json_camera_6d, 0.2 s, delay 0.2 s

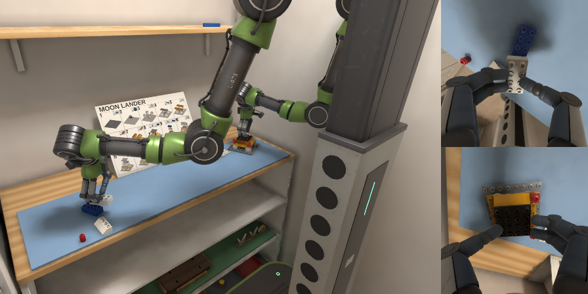R 123 -62 1369, -1 90 44, -41 40 -82, 41, tips 0 -27 130, 12 32 131, -12 32 131. L -382 159 887, -3 90 44, 16 -43 89, 14, tips 0 16 130, 12 -16 131, -12 -16 131. Base. Camera 626, 3 -90 -44
{"right": {"position": [0.123, -0.062, 1.369], "rotation": [0.913, 0.190, -0.361, -0.407, 0.397, -0.822], "gripper": 0.041, "thumb": [0.000, -0.027, 0.130], "index": [0.012, 0.032, 0.131], "middle": [-0.012, 0.032, 0.131]}, "left": {"position": [-0.382, 0.159, 0.887], "rotation": [-0.986, -0.098, 0.133, 0.162, -0.426, 0.890], "gripper": 0.014, "thumb": [0.000, 0.016, 0.130], "index": [0.012, -0.016, 0.131], "middle": [-0.012, -0.016, 0.131]}, "base": [0.000, 0.000, 0.000]}

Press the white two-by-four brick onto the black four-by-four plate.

{"right": {"position": [0.200, -0.051, 1.332], "rotation": [0.984, 0.098, -0.147, -0.175, 0.428, -0.887], "gripper": 0.029, "thumb": [0.000, -0.019, 0.129], "index": [0.012, 0.025, 0.130], "middle": [-0.012, 0.025, 0.130]}, "left": {"position": [-0.280, 0.080, 0.970], "rotation": [-0.975, -0.122, 0.185, 0.220, -0.424, 0.879], "gripper": 0.000, "thumb": [0.000, 0.009, 0.126], "index": [0.012, -0.012, 0.129], "middle": [-0.012, -0.011, 0.129]}, "base": [0.000, 0.000, 0.000]}
